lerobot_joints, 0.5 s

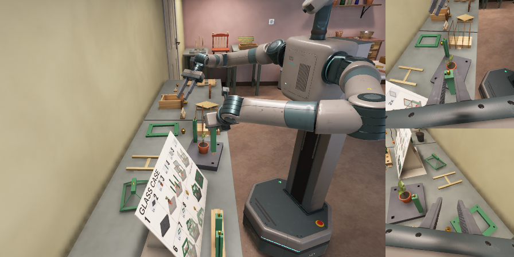R joints 49 66 -44 122 -111 55 15, 641 -289 256, 63 44 -64, 58 -82 0, 40. L joints 92 49 -97 97 -47 53 -62, 617 114 260, -5 -76 -65, -100 7 0, 19. Torso joints 740. Base. Camera 936 887 724, -25 -84 -49, -95 30 -4
{"right_j1.pos": 49.2, "right_j2.pos": 66.5, "right_j3.pos": -44.2, "right_j4.pos": 121.7, "right_j5.pos": -111.1, "right_j6.pos": 55.2, "right_j7.pos": 14.8, "right_grip.pos": 31, "left_j1.pos": 92.1, "left_j2.pos": 48.6, "left_j3.pos": -97.0, "left_j4.pos": 97.0, "left_j5.pos": -47.0, "left_j6.pos": 53.4, "left_j7.pos": -62.1, "left_grip.pos": 15, "t1.pos": 740.4, "forward.pos": 0.0, "left.pos": 0.0, "turn_left.pos": 0.0}

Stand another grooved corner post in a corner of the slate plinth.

{"right_j1.pos": 49.4, "right_j2.pos": 66.5, "right_j3.pos": -44.1, "right_j4.pos": 121.8, "right_j5.pos": -110.8, "right_j6.pos": 55.5, "right_j7.pos": 14.9, "right_grip.pos": 31, "left_j1.pos": 84.7, "left_j2.pos": 35.9, "left_j3.pos": -94.7, "left_j4.pos": 83.1, "left_j5.pos": -44.0, "left_j6.pos": 69.5, "left_j7.pos": -83.7, "left_grip.pos": 0, "t1.pos": 738.0, "forward.pos": 0.1, "left.pos": 0.1, "turn_left.pos": 0.0}
